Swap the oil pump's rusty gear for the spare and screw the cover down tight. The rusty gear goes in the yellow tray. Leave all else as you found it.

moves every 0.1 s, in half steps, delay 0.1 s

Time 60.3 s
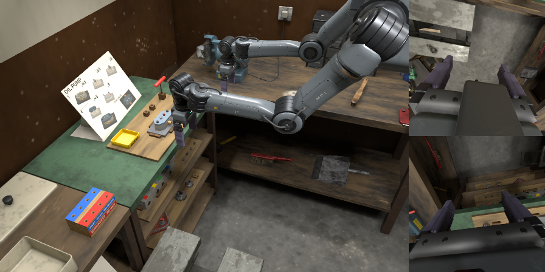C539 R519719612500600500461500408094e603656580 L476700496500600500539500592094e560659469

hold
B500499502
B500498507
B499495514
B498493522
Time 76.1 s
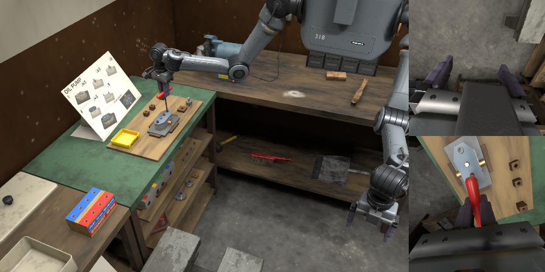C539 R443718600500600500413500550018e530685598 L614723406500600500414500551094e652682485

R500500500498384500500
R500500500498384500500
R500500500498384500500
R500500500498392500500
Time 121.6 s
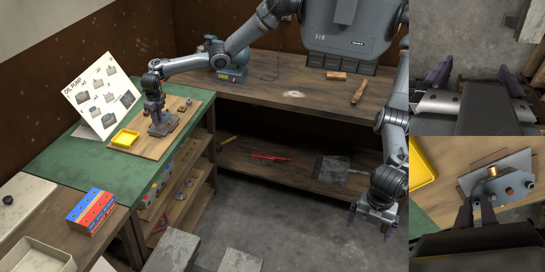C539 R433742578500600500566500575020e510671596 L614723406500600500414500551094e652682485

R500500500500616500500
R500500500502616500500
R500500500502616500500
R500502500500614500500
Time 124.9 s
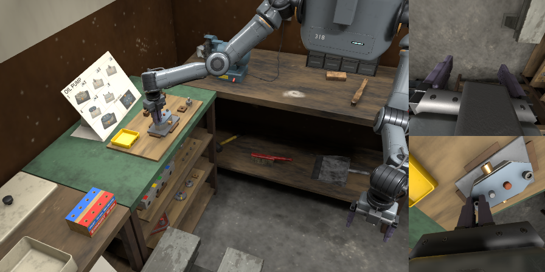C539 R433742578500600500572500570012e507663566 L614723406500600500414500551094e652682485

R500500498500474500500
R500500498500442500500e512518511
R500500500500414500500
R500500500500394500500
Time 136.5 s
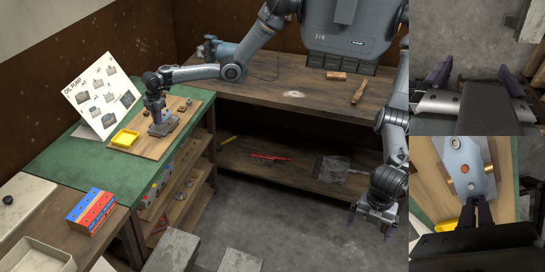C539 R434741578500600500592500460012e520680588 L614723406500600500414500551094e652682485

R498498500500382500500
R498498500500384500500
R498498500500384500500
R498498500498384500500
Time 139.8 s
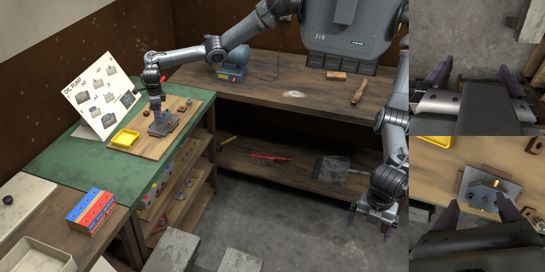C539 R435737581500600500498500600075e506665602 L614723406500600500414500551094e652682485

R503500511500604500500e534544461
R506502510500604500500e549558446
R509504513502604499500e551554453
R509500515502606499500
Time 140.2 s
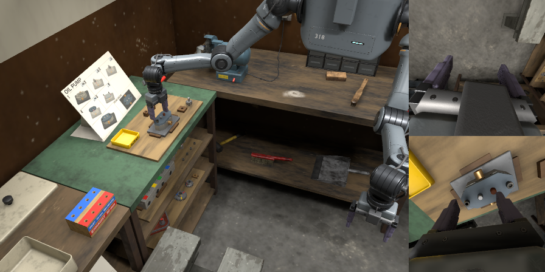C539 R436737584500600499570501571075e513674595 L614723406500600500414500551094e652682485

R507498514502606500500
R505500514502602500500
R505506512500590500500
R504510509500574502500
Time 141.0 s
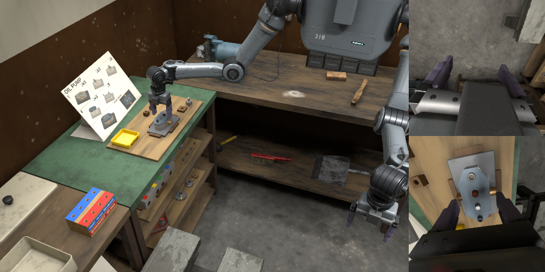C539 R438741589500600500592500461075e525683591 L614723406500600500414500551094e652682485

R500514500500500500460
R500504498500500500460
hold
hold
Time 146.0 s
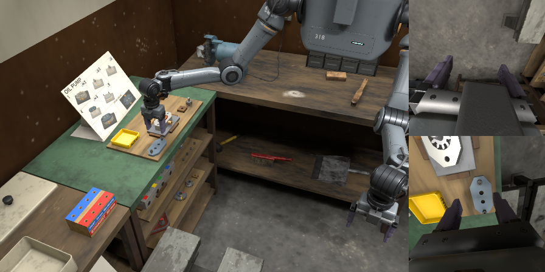C539 R436736558499600500592500461056e520679579 L613723406500600500414500551094e652682485

R514500609
R513500604
R511500598
R509504579
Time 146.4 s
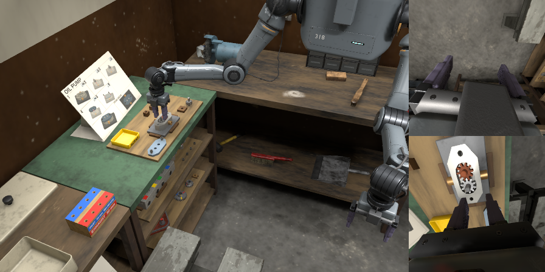C539 R439736581500600500592500461031e525683586 L614723406500600500414500551094e652682485

R506510557
R502522532
R501532513
R501534502
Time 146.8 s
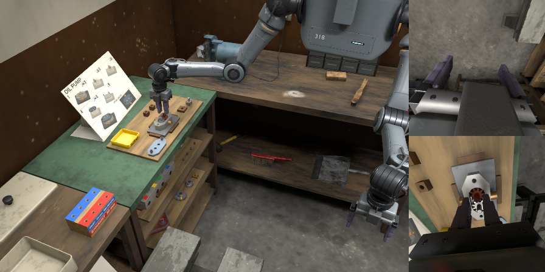C539 R440740592500600500592500461027e526684591 L614723406500600500414500551094e652682485

R500528498
R500516500
hold
hold
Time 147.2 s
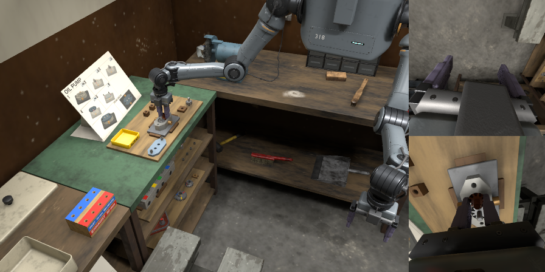C539 R440745592500600500592500461027e526684594 L614723406500600500414500551094e652682485

R500498498500500500474
hold
R500500500
hold
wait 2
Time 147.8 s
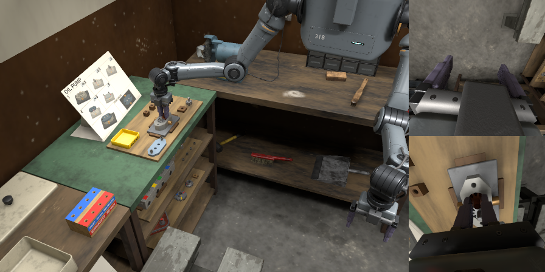C539 R440745592500600500592500461014e526684594 L614723406500600500414500551094e652682485

hold
hold
R500488500
R500474500
R498462500
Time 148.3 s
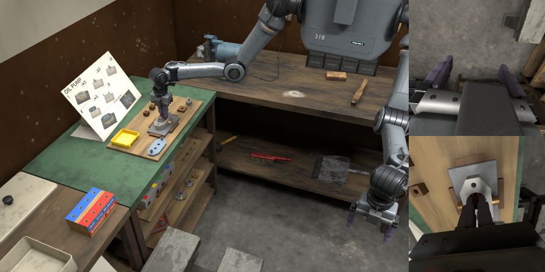C539 R440744592500600500592500461011e526684593 L614723406500600500414500551094e652682485

R498454500
R497450497
R491454494499500504500
R472466481497500512500
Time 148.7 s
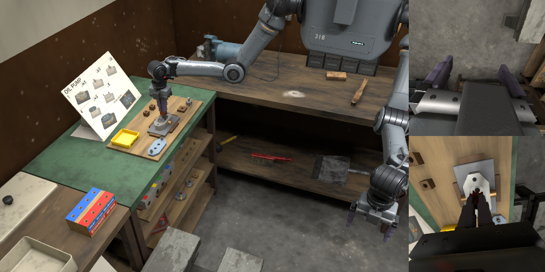C539 R440734592500600500592500461011e525683589 L614723406500600500414500551094e652682485

R451480467497500522500
R426490450496500532500
R412496439494500540500
R404496433493500544500
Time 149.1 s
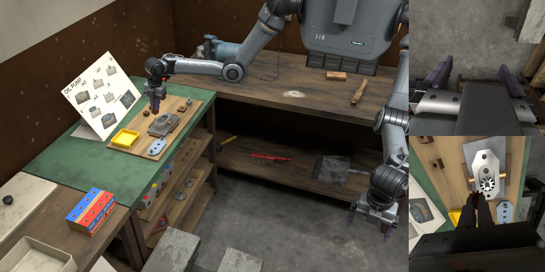C539 R429729585484599498591514461011e524682590 L614723406500600500414500551094e652682485

R402496432493500546500
R407504435491500543500
R418514440492500539500
R437532453494500532500
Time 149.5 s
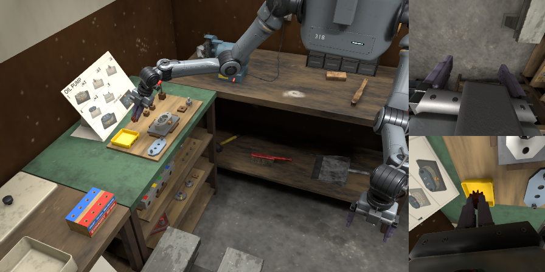C539 R408729570454589493582540459011e519678597 L614723406500600500414500551094e652682485

R456546468497500522500
R477544486499500512500
R491532496
R498518500
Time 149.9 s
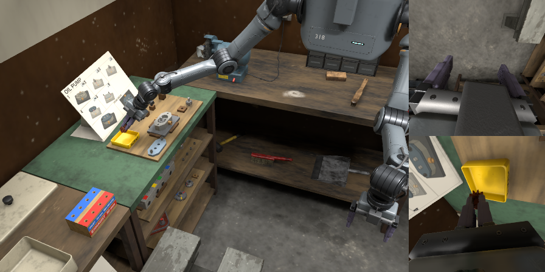C539 R398738562440579491575552458011e515675595 L614723406500600500414500551094e652682485

R500504500500500502500
hold
hold
R500514500
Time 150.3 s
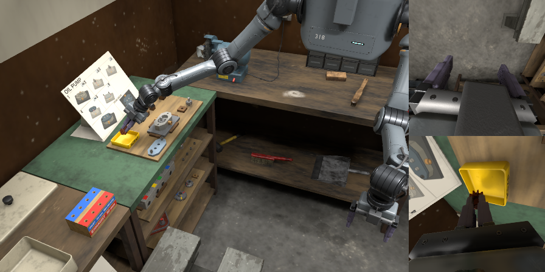C539 R398740563439579491574552458011e515675594 L614723406500600500414500551094e652682485

R500526500
R500532500
R500530502
R500524500
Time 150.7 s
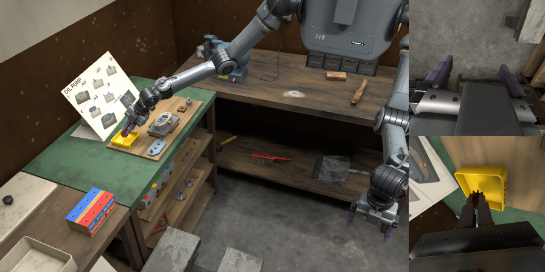C539 R398745562439579491574552458011e513674592 L614723406500600500414500551094e652682485

R500516500500500500515
R500508500
hold
R500500500
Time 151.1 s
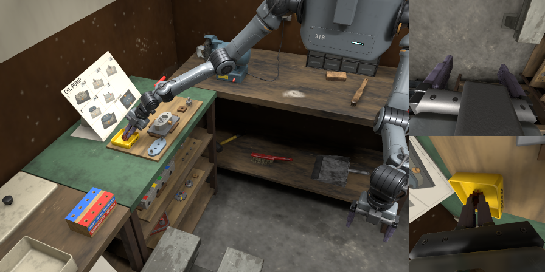C539 R398749563439579491574552458017e512673591 L614723406500600500414500551094e652682485

R500502500
hold
hold
hold
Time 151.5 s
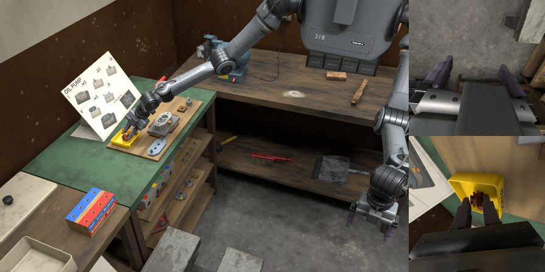C539 R398749562439579491574552458026e512673590 L614723406500600500414500551094e652682485

R508490502
R518478502500500500514
R527470507500500498500
R534466513501500494500
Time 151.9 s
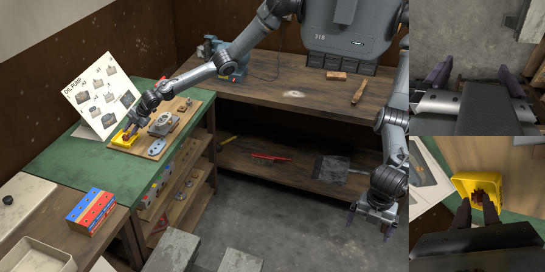C539 R400746563439579491574552458026e515676593 L614723406500600500414500551094e652682485

R544462532501500488500
R555462553503500480500
R567470570504500474500
R575476579503500472500
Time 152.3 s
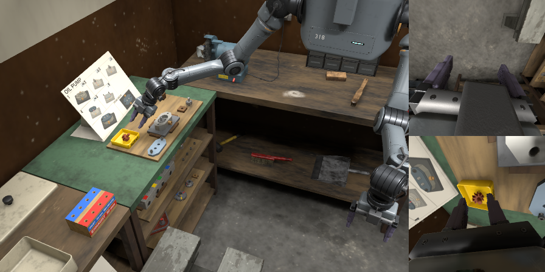C539 R411737572448585493579545459040e523681602 L614723406500600500414500551094e652682485

R580488584502500474500
R581498586504500476500
R581504586504500476500e534522478
R580504584504500476500
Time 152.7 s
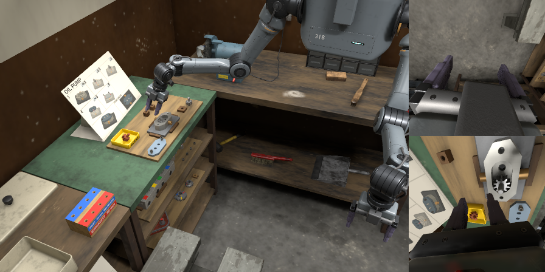C539 R428734591465593495586531459040e532686604 L614723406500600500414500551094e652682485

R580504582503498478500
R580504584503498478500
R582504584502500476500
R581504580501500478500
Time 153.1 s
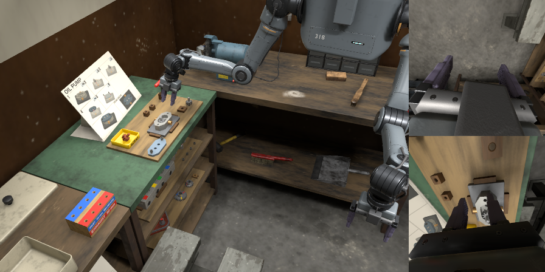C539 R446735610480598497590517461040e537689596 L614723406500600500414500551094e652682485

R580504578503500478500e500500467
R576504575503500478500e504502484
R563512563502500482500e503502503
R544520546501500486500
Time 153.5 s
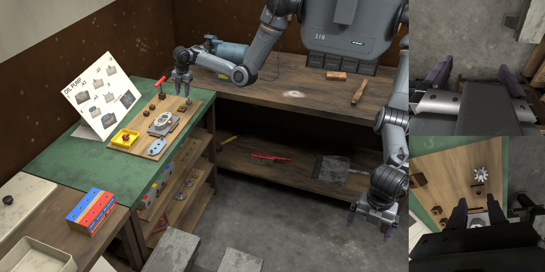C539 R463736627495600499592504460040e536689588 L614723406500600500414500551094e652682485

R527528525
R512528509501500496500
R504518501
hold
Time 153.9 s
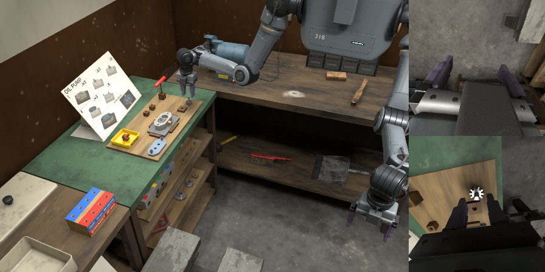C539 R468741632501600500592500460040e538690593 L614723406500600500414500551094e652682485

R498500500
hold
R500502500500500500490
R498508500
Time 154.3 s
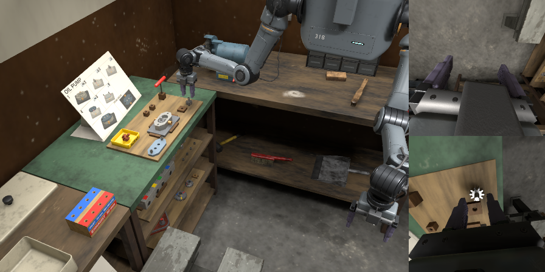C539 R468741632500600500592500461040e539690593 L614723406500600500414500551094e652682485

R499516498
R500524500
R500528500
R500526500
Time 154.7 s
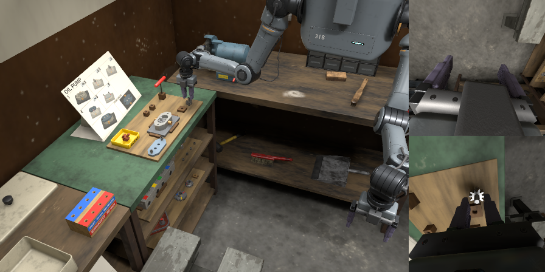C539 R468746632501600500592500461030e541691596 L614723406500600500414500551094e652682485

R500520500
R500510500
hold
hold
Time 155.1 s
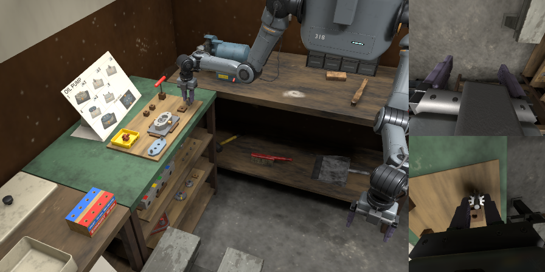C539 R468749632500600500592500460030e543691600 L614723406500600500414500551094e652682485

R500500500500500502470
hold
hold
hold
hold
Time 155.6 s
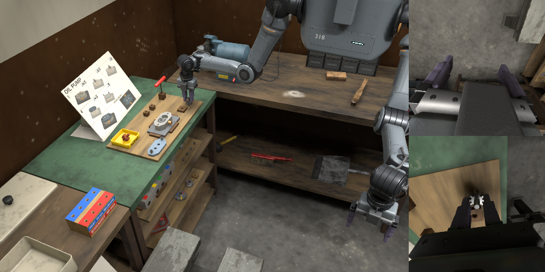C539 R468749632500600500592500460020e543691600 L614723406500600500414500551094e652682485

hold
hold
hold
R500488500
R500470500
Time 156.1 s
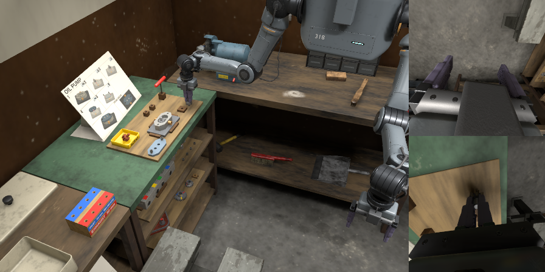C539 R468749632500600500592500460011e543691600 L614723406500600500414500551094e652682485

R498446500
R497430497
R489428487500498498500e466486446
R480434472500496498500e477488459
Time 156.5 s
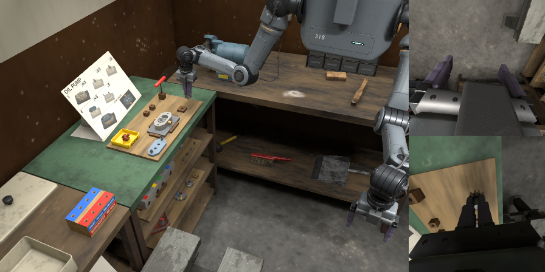C539 R467736632499600500592501461011e537690591 L614723406500600500414500551094e652682485

R462460445500492498500e487494476
R444486420500488500500e488494491
R436498410500488500500e482492498
R434498409500488502500e475488500
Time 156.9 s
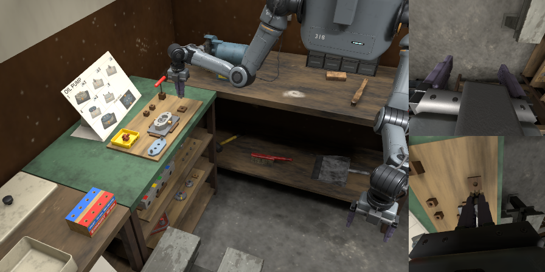C539 R458729618500600500594500467011e534688585 L614723406500600500414500551094e652682485

R436500412500486502500
R437500414500488502500
R448504427498490500500
R460510445498492500500
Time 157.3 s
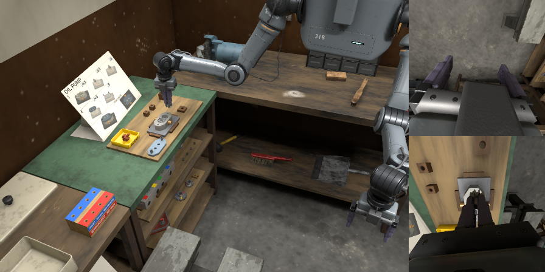C539 R444730599500600501597500476011e528685586 L614723406500600500414500551094e652682485

R475526467500496502500
R489540485500498502500
R499540498
R500530500
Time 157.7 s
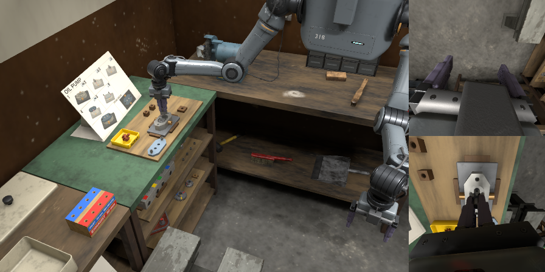C539 R440736592500600500598500480011e524683589 L614723406500600500414500551094e652682485

R498516500
hold
hold
hold
hold
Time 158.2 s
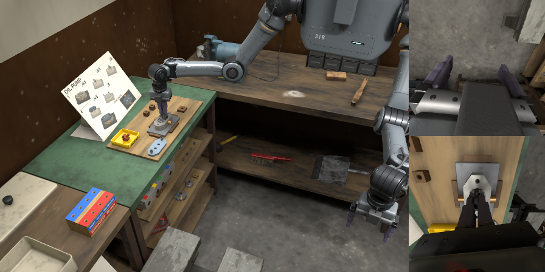C539 R440739592500600500598500479011e525683592 L614723406500600500414500551094e652682485

R500500500500502500500
R500502500
R500506500
R500508500
R500508500
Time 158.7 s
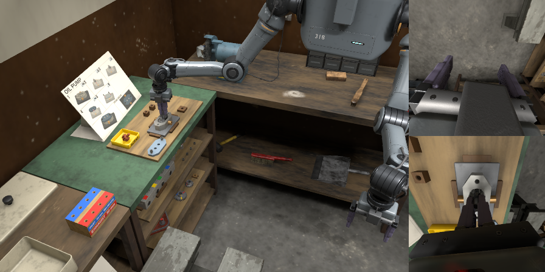C539 R440740592500600500598500479011e525683592 L614723406500600500414500551094e652682485

R500510500
R500510500
R500510500
R500512500
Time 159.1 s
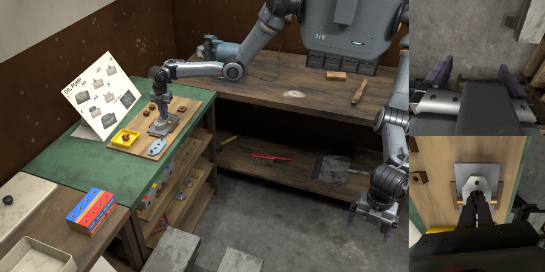C539 R440742592500600500598500478011e525683593 L614723406500600500414500551094e652682485

R500512502
R500510502
hold
hold
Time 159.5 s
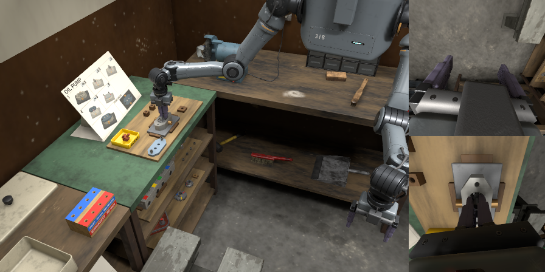C539 R440745592500600500598500479011e525683595 L614723406500600500414500551094e652682485

R500500500
hold
hold
hold
R500500502500500500515
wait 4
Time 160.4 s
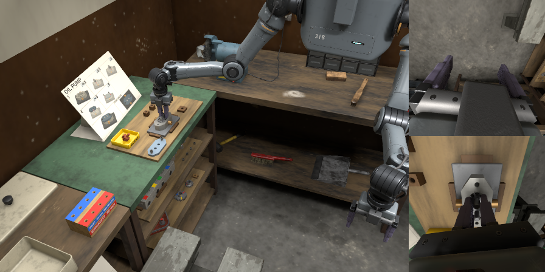C539 R440745592500600500598500478025e525683595 L614723406500600500414500551094e652682485

hold
hold
R500492500
R500480500
R501468496
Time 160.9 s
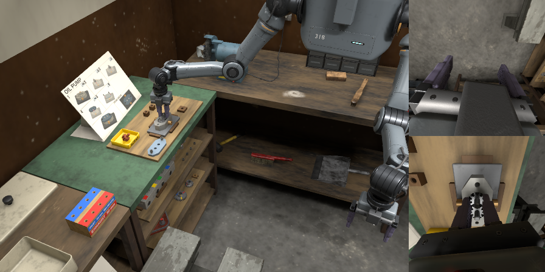C539 R440743592500600500598500478026e525683595 L614723406500600500414500551094e652682485

R500460492500502500540
R495470470500504500540
R491486444500506500540
R491496419500510500540
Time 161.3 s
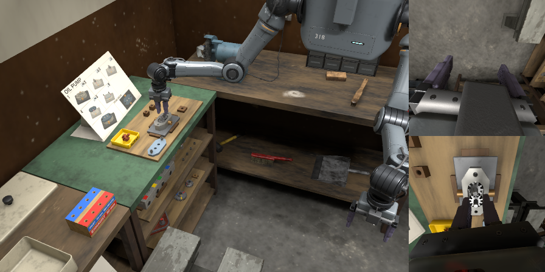C539 R439737588500600500597500476026e524683590 L614723406500600500414500551094e652682485

R490500401500512500540
R487500394500512500540
R485500393500512500528
R486504400500512500500
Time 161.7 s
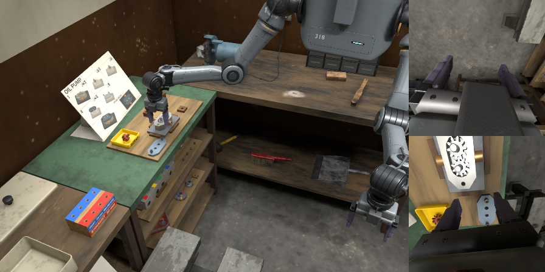C539 R437736566500600500595500468066e522681583 L614723406500600500414500551094e652682485

R490510409500510500500
R492528434498506500500
R495550464498504500500
R498550485
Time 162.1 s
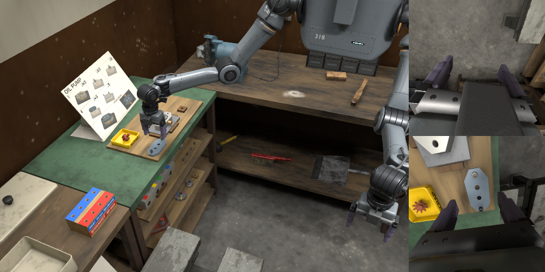C539 R435741548501600500592500462080e517677578 L614723406500600500414500551094e652682485

R501536496500500502500
R500518500
hold
R500502502
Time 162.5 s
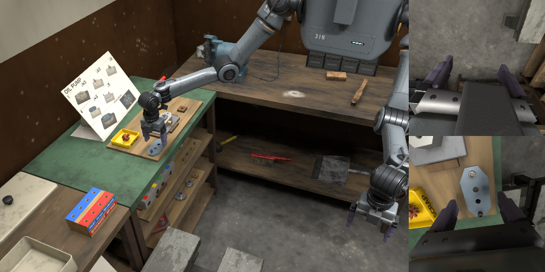C539 R435748547500600500592500461080e516675578 L614723406500600500414500551094e652682485

hold
R500500500500500500497
R500506500
R500516500
R500526500
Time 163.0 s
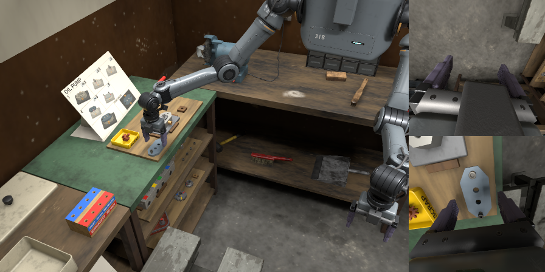C539 R434749547500600500592500461080e515675578 L614723406500600500414500551094e652682485

R500530500
R500526500
R500520500
R500512500
